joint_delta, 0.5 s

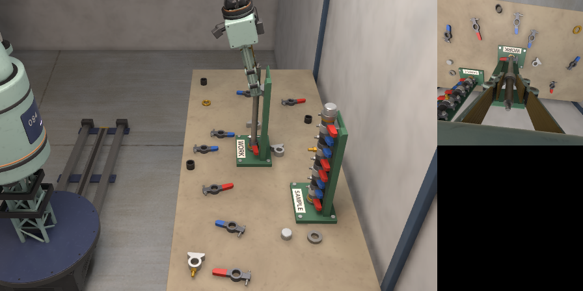R joints 0 40 104 -1 23 2, 874 0 275, 23 -1 -97, 3 100 0, 35. Torso joints 159. Base. Camera 777 -1170 977, -1 78 -63, 100 1 -1

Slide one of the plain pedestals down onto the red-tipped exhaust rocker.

R501566586504259492494 B500500500
